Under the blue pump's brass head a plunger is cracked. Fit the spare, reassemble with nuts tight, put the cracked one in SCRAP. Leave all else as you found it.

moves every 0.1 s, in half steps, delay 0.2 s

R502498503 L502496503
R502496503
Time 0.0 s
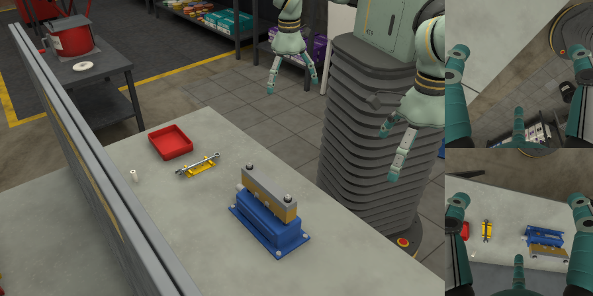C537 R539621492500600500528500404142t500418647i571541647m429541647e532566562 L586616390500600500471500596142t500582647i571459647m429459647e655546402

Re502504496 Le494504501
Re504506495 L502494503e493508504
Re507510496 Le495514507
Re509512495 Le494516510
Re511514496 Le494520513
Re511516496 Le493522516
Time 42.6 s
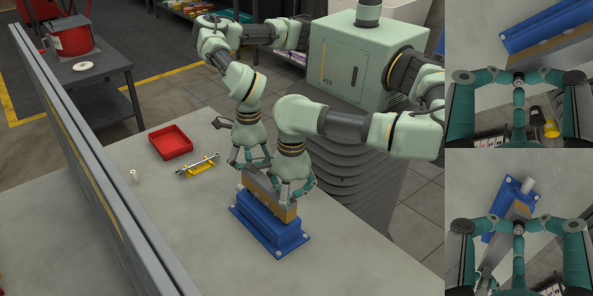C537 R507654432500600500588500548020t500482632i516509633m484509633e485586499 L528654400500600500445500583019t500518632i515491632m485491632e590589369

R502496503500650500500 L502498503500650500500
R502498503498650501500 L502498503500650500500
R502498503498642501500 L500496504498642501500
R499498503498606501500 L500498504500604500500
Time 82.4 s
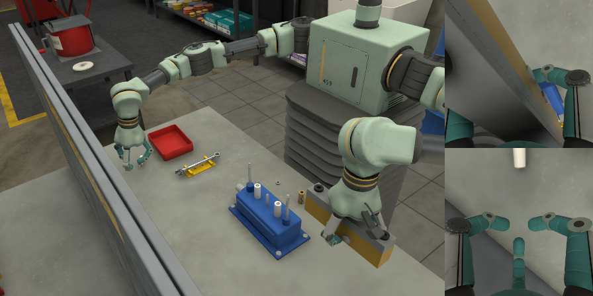C537 R414677469486599493583508445030t500477633i520512633m480511632e473613524 L551648366497600498417497445027t500521633i519489633m481489633e624595362

R505494585507502484500
R504494615510502478500 Lm504505495
R506494623510500478500
R506496596508500482500
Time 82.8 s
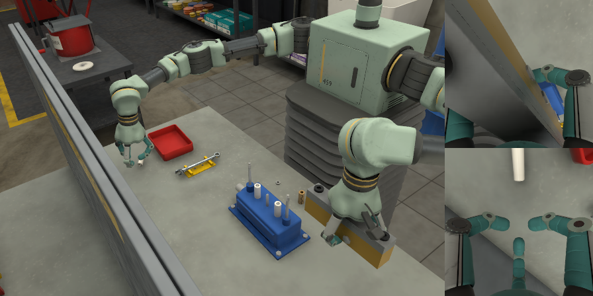C537 R414677476491599496583505445030t500477633i520512633m480511632e472613527 L551648366497600498417497445027t500521633i519489633m481489633e624595362

Li498504497
Lt500494495
R505496509
hold
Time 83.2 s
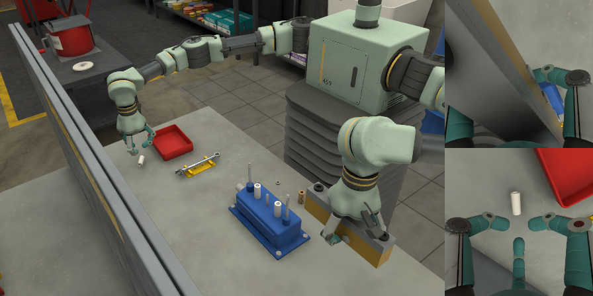C537 R415677489500600499583500445030t500477633i520512633m480511632e471612534 L551648366497600498417497445027t500522633i519489633m482489632e624595362

hold
hold
R502504515496536500500t500499500i501501500m498501500
R500512525493574500500 Lm503504497
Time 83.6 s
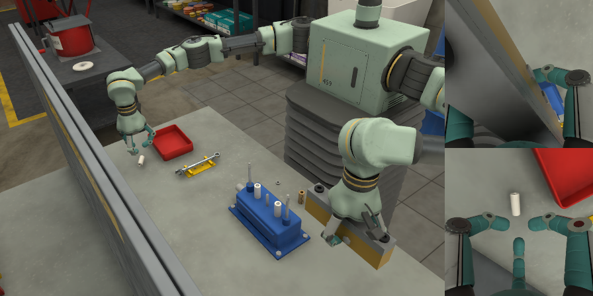C537 R415677489500600500583500445030t500477633i520512633m480511632e471611534 L552648366497600498417497445027t500522633i519489633m482490632e624595362

R499520535489604497500 Li497504497
R497524539488618495500t500499500i501500500
R497524539487620494500
R496522537486616492500
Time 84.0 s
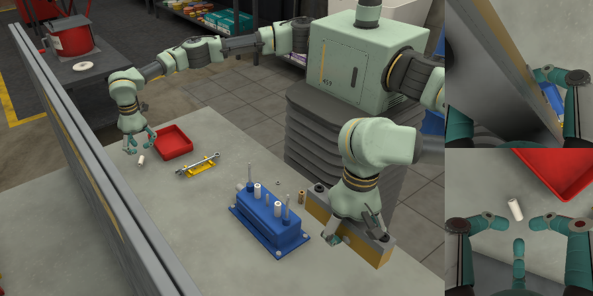C537 R415679492500600496558497419032t500476633i521512633m479512633e471613538 L551648366497600498417497445027t500522633i519489633m482489632e624595362

R500514528490586494500
R501508518
Li497503497
R503498505499508498500
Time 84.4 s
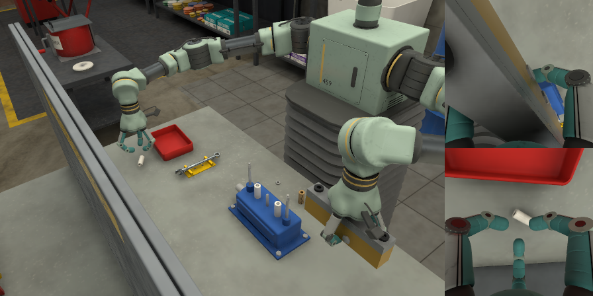C537 R414682497500600490505490401033t500476633i521512633m478512633e471618545 L551648366497600498417497445027t500522633i519489633m482489632e624595362

Li497503496
hold
hold
hold
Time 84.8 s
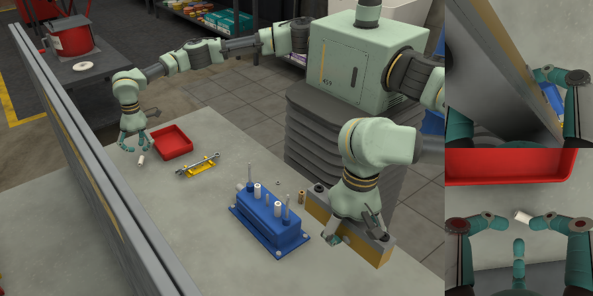C537 R414683497500599490499490401033t500476633i521512633m478512633e471618546 L551648366497600498417497445027t500522633i519489632m481489632e624595362

Li497503497
Lm503504497
R505498504
Li497503498
R505498504
hold
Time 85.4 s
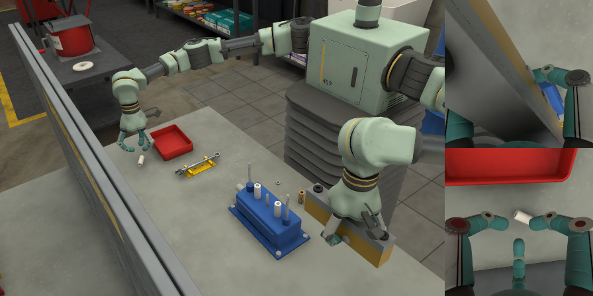C537 R414683497500599490499490401033t500476633i521512633m478512633e471618546 L551648366497600498417497445027t500522633i518489632m481489633e624595362

Li497504498
hold
hold
R504518502
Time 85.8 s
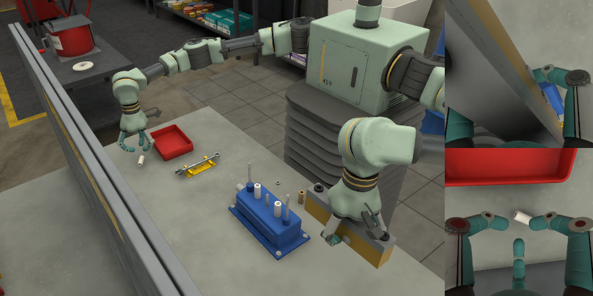C537 R414683497500599490499490401033t500476633i521512633m478512633e471618546 L551648366497600498417497445027t500522633i518489633m481489633e624595362

R503538501
R503552501 Li497504496
R503552501
R503542505
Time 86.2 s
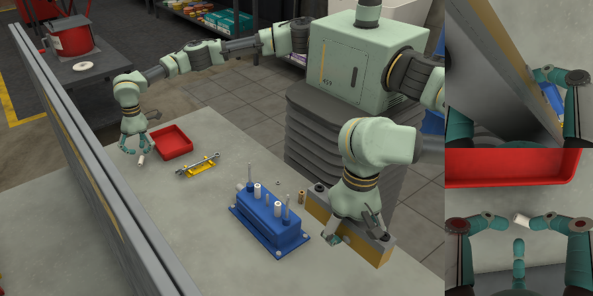C537 R414686497500599490499490401033t500476633i521512633m478512633e471620545 L552648366497600498417497445027t500522633i519489633m481489633e624595362

R505532504 Li498504496
R503518505
hold
hold
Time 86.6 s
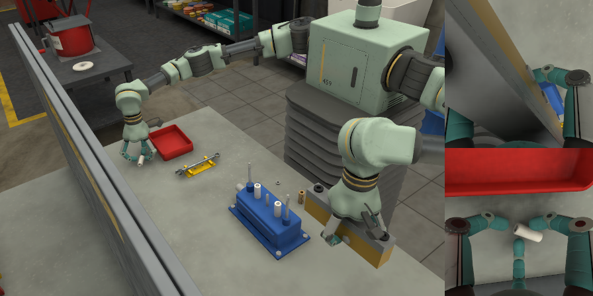C537 R414693497500599490499490401033t500476633i521512633m478512633e472624543 L551648366497600498417497445027t500522633i519489633m481489633e624595362

Lm503504496
hold
hold
Rt500505500i496498500m504498500
hold
